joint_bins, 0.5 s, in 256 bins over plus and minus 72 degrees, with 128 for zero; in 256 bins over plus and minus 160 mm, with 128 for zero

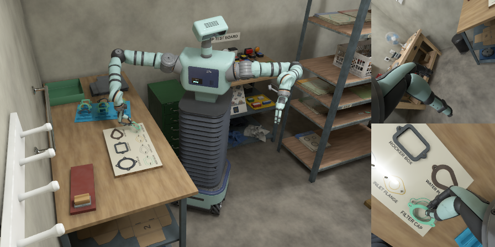R joints 72 96 -88 106 -94 72 -125, 385 -375 67, -41 62 -67, 39 -54 -74, 0, tips 13 34 104, 18 43 105, 3 43 105. L joints -50 75 66 131 106 -75 39, 322 458 224, 0 0 -100, -100 0 0, 81, tips 13 10 103, 18 -89 104, 3 -89 105. Torso joints 213. Base. Camera 1857 388 1126, -81 -23 -54, -28 96 1

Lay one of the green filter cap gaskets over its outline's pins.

123 123 127 122 129 121 126 0 128 128 128 128 128 128 128 128 128 128 128 128 128 128 128 128 255 128 128 128 128 128 128 128 128 128 128 128 128 128
